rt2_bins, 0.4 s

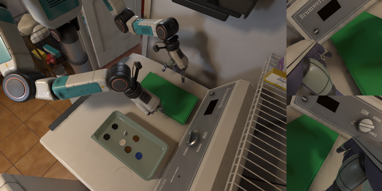R 595 -78 55, -4 26 -97, 100 3 -3, 65, tips 15 -10 122, 16 103 119, 6 36 87, -8 32 78, -19 32 71. L 596 127 56, -3 -9 -100, -100 2 3, 65, tips 15 10 122, 16 -103 119, 6 -37 88, -9 -32 81, -19 -34 74. Camera 713 -360 618, -26 45 -85, 82 56 5

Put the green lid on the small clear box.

0 128 129 116 128 128 128 95 128 130 128 128 127 128 128 128 127 127 128 127 128 128 128 128 127 115 128 128 128 95 128 126 128 128 129 128 127 128 128 128 130 125 129 130 125
